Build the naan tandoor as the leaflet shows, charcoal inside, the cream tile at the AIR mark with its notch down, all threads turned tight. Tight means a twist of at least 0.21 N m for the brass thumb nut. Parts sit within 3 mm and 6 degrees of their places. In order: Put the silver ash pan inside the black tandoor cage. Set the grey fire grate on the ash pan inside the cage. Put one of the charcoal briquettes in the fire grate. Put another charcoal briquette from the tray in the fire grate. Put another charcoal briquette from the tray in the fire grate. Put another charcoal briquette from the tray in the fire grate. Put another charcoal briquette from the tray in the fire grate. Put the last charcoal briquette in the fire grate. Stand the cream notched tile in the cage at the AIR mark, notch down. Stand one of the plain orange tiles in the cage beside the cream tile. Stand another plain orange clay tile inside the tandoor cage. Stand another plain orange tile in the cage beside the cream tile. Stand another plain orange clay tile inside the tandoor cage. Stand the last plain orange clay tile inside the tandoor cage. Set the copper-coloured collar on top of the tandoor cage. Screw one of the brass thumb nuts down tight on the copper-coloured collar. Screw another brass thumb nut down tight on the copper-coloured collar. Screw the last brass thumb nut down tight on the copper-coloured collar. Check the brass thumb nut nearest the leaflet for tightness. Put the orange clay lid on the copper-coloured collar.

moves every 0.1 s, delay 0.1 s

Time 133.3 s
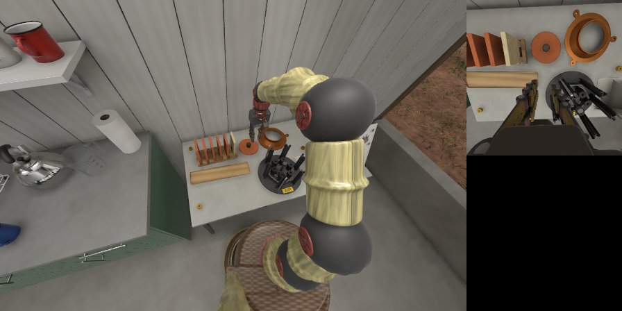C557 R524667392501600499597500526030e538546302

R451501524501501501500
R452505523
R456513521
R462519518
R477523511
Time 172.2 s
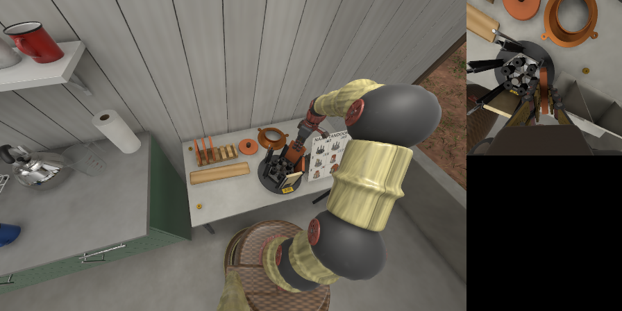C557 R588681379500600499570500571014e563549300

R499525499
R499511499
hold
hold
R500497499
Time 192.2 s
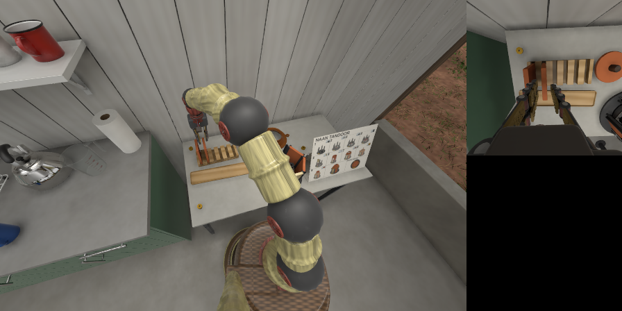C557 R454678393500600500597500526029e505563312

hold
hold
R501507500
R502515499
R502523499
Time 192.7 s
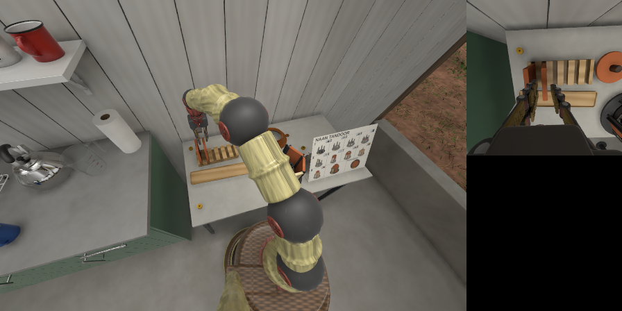C557 R454680394499600500597500526029e505564314

R501523499
R501522499500500500500
R501517498
R501509499
hold
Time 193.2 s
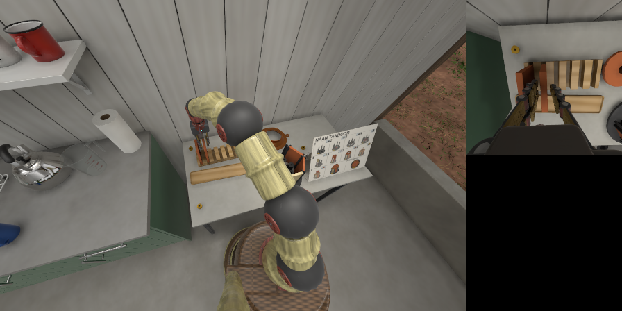C557 R454691393500600500597500526029e503569316

hold
R501497499500500500478
hold
R501498499
hold
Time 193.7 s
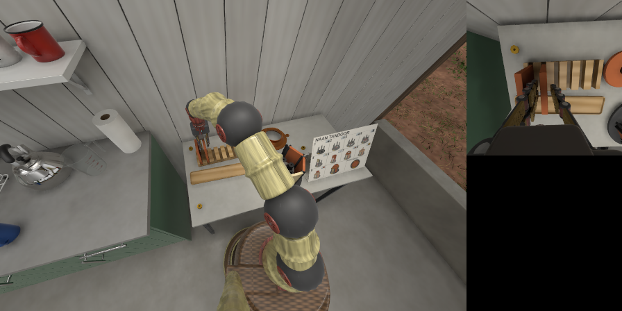C557 R454691393500600500597500526026e503569316

hold
hold
hold
hold
hold
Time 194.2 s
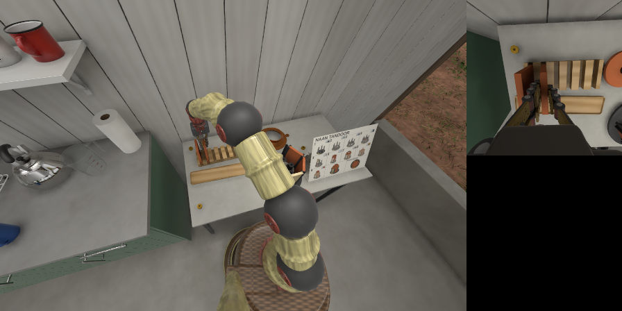C557 R454691393500600500597500526014e503569316

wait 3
R501497499
hold
hold
R501485498
R502472498
R506455498500501500500
R513447496500503500500
R526448493500505500500
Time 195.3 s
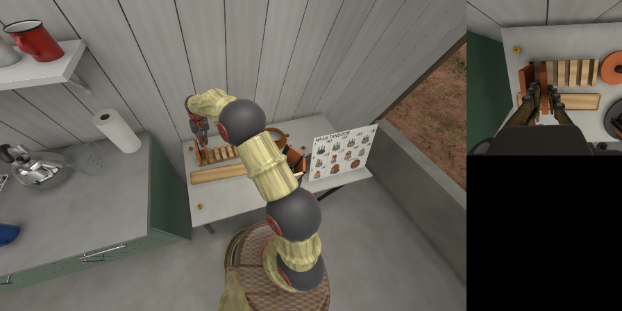C557 R456680393500600500597500525014e507562311

R537455490500506500500
R546463488500507500500
R549466487500507500500
R551469487499508500500
R552472486499508499500
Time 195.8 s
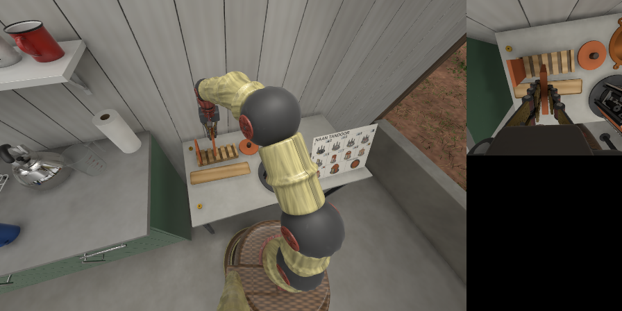C557 R475661388499600500599501514014e520548300

R552474486499508499500
R553474486500508499500
R553473486500509500500
R554473486500509499500
R553474486500509499500
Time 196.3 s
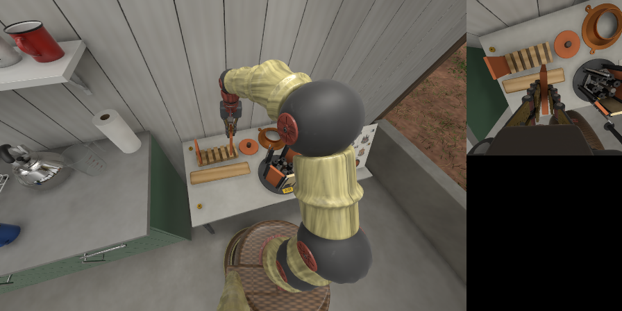C557 R500649381499600500600501500014e533538288

R553474487500508499500
R553474486499508500500
R554474486499508500500
R554476486500508499500
R555479486500508499500
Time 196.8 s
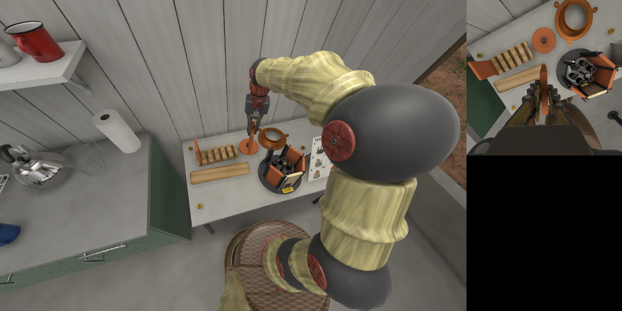C557 R526637375499600500599501485014e542533276

R556484486500507499500
R554493486500506499500
R541514490500505499500
R524533493499504499500
R510538497499502499500
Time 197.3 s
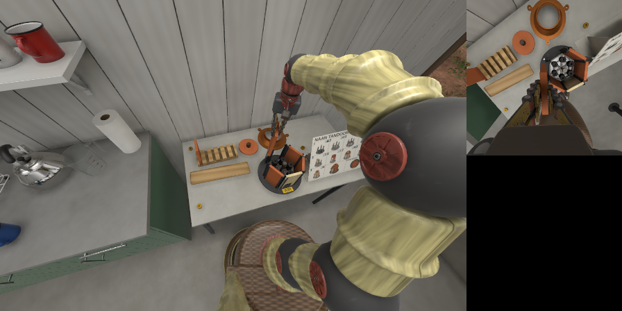C557 R549636370499600500597501475014e546532272

R503529499
R500514499
hold
hold
hold
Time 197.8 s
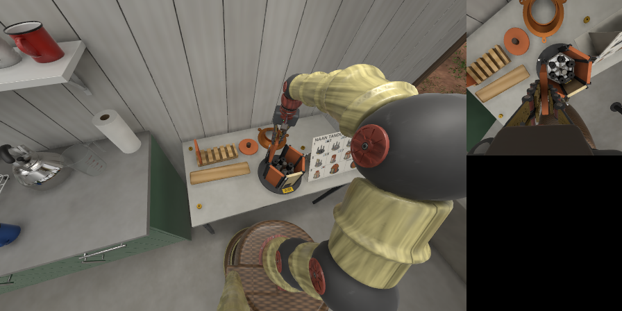C557 R550647369500600500596500474014e547534274

hold
hold
hold
R501498499
hold
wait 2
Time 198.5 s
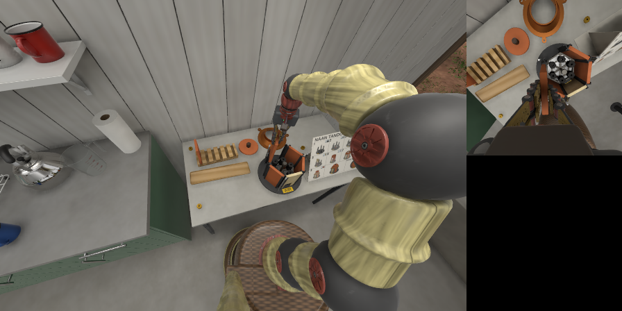C557 R550648369500600500596500474014e547534274

hold
R501499500
R501501500
R501502500500499500500
R501502499
R501502498
R501503498
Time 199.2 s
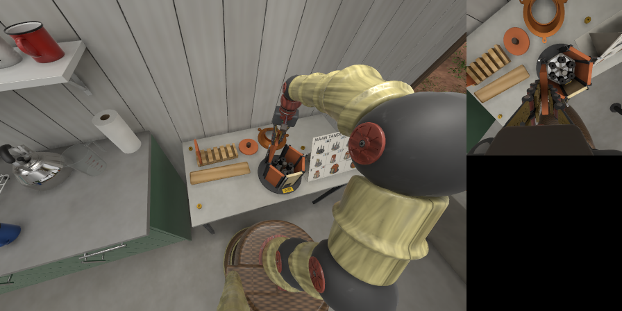C557 R550649369500600499597500475014e547534275

R501503499
R501502499
hold
hold
hold
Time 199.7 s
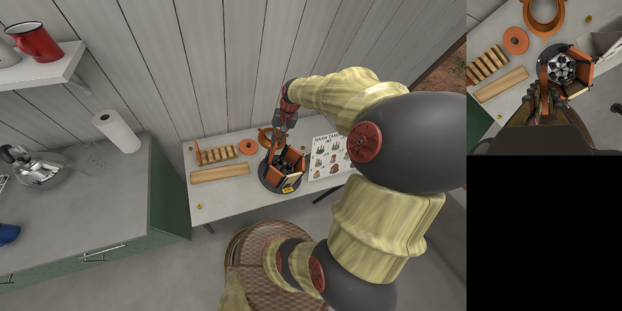C557 R550651369500600499597500475014e547534276

hold
R500498499
hold
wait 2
R500509498
R500522498
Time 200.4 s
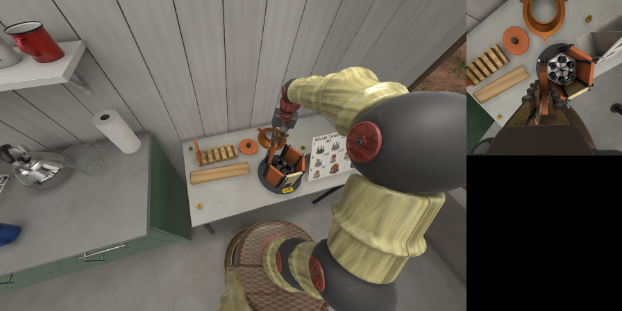C557 R550652369500600500597500475014e547535277

R500536498
R500541499
R500544498501500500500
R500544498
R500543498
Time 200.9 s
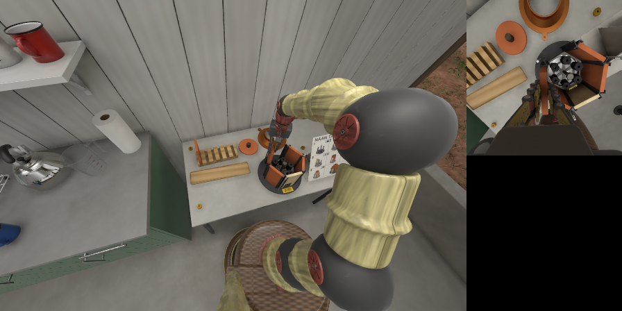C557 R550672369500600500597500474014e547540286

R500542498
R500535499
R500525499
R500511499
hold
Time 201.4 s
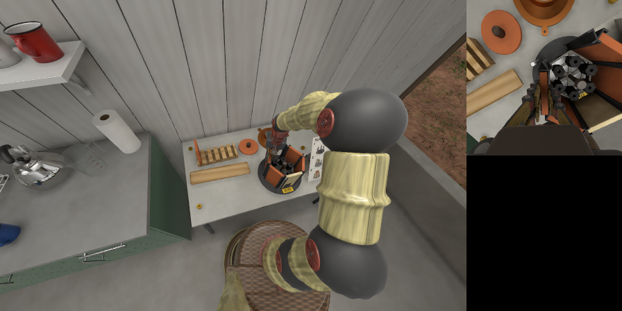C557 R550690369500600500597500474014e547546295

R499500498
hold
hold
R500498499500500500500
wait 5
R500497499
hold
hold
hold
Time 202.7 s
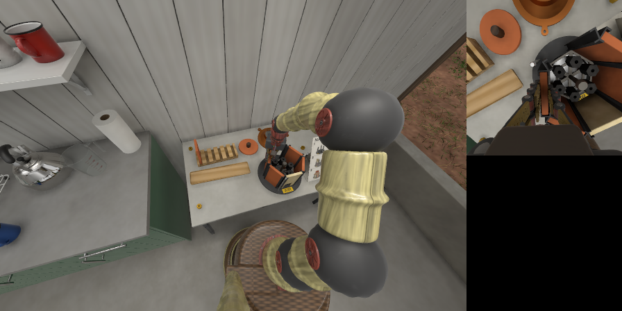C557 R550690369500600500597500474014e547546295

hold
hold
R500498499500500500515
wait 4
R501499499
hold
hold
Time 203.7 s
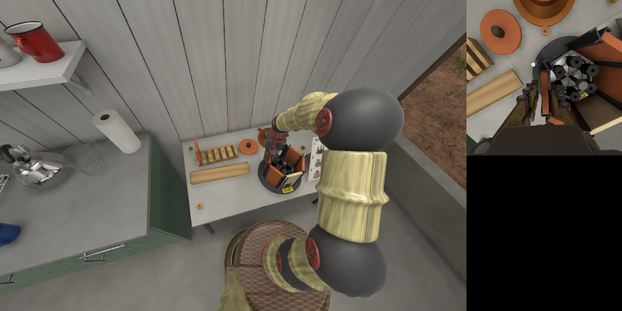C557 R550690369500600500597500474029e548546295

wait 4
R501498499
hold
R502498499
hold
hold
hold
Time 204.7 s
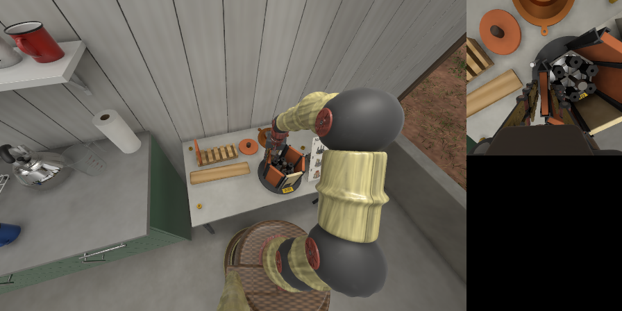C557 R550690369500600500597500474029e548546295

R500488498
R499476498
R498460499501499500500
R495452500500498500500
R481454504500497500500
R465464507499495500500
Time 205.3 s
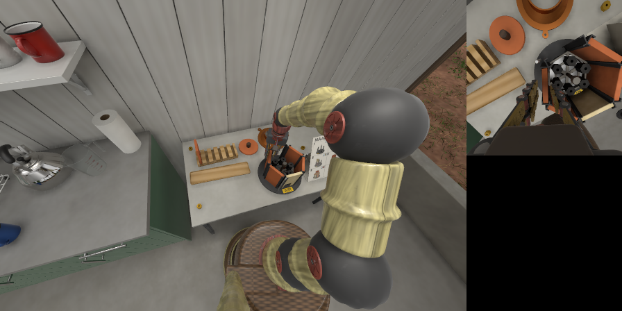C557 R548674369501600501597500476029e546539285

R452477509499494500500
R447485511500493501500
R445491510500493501500
R445494509500493501500
R445496510500492501500
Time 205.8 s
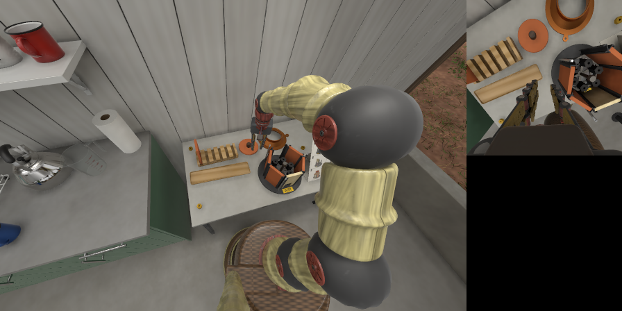C557 R524665374501600501599499486029e538540287

R445497510500492501500
R445498510500492501500
R445498510500492501500
R445498510500492501500
R445497511500492501500
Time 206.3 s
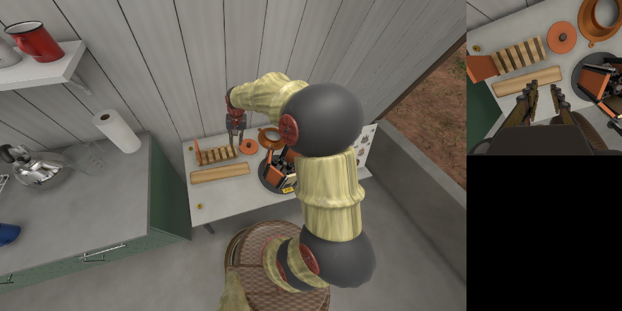C557 R496664380501600500600499500029e527544295

R445498510500492502500
R445499510500492502500
R445499510501492501500
R445501510501492501500
R445504510500493501500
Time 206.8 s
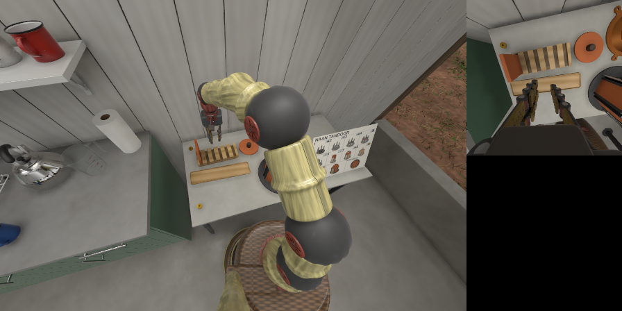C557 R468664385501600500599499514029e513551303

R448508509500493501500
R453516509500494501500
R460523507501495502500
R476527504501497501500
R491523501501498501500
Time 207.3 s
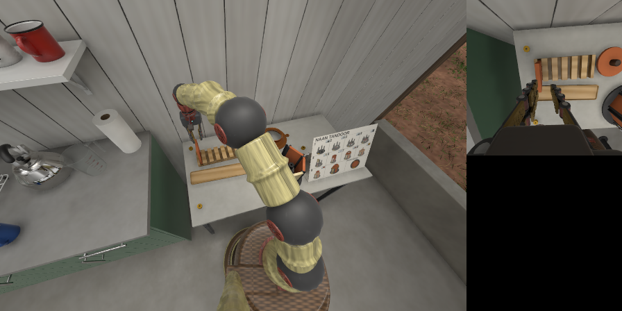C557 R444673390500600500597500525029e501564311

R500513499
hold
hold
hold
hold
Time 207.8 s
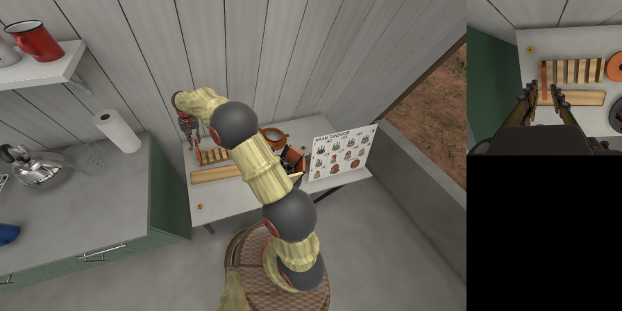C557 R443678390500600500597500526029e500565312

R501507501
R501515501499499500500
R501524501
R501525500
R501522499
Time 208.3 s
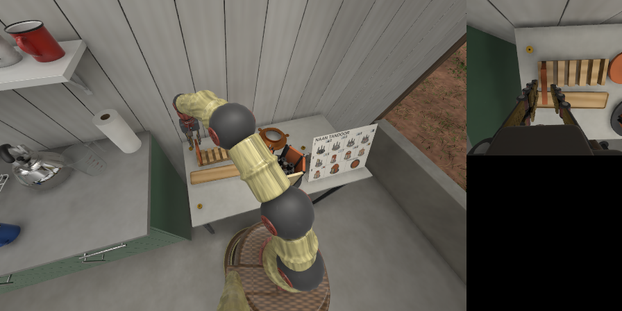C557 R443685391500600499596500527029e498570315

R501516499
R501508499
R501502499
R501498499
R501498498500500500478
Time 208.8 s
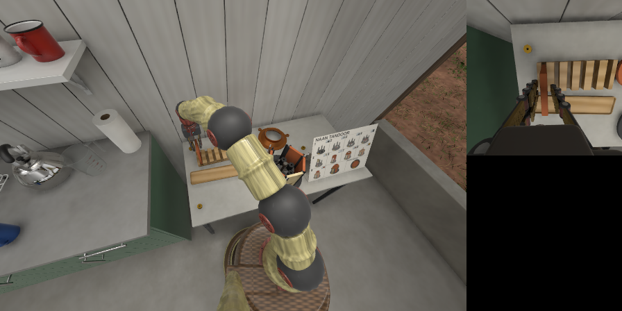C557 R443692391500600499596500527029e497572316

hold
R501498499
hold
hold
hold
hold
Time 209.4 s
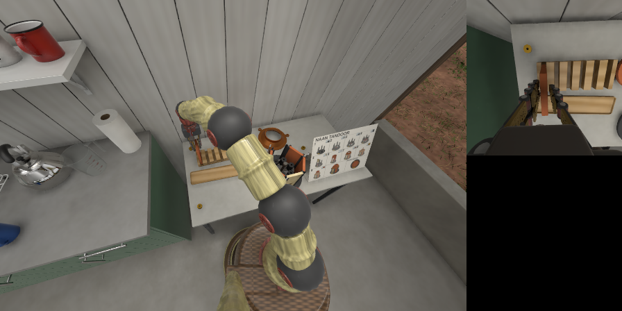C557 R443692391500600499596500527015e497572316

hold
hold
hold
hold
hold
R501486499
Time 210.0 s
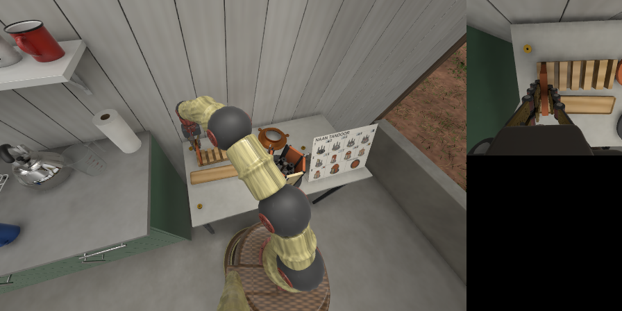C557 R443692391500600499596500526014e497572316

R502472499
R506455499501497501500
R513448498501493500500
R526449498500489500500
R538455498500486500500
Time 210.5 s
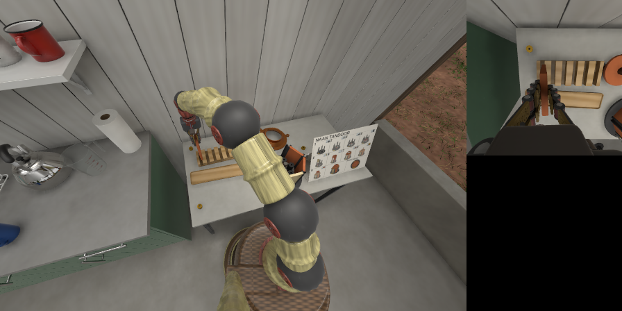C557 R448673390500600500594500535014e503562310

R548465497500484500500
R552469497500483500500
R554473496499482499500
R554475497500481499500
R555477497500480499500
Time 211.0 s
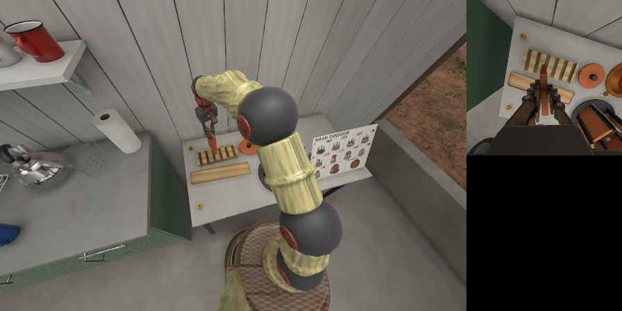C557 R472659389499600500579501561014e518550302

R555478497500480499500
R555479496500480499500
R554480496500480499500
R554480496500480500500
R553480497500480500500
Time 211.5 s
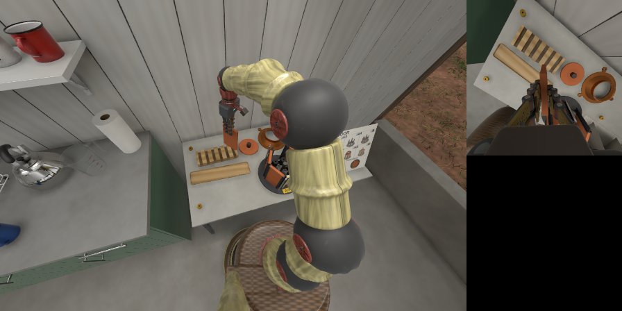C557 R499650388499600500554500584014e530542295

R554480497500480499500
R554479497500480499500
R554479497500480499500
R555479497501480499500
R556480496500480499500
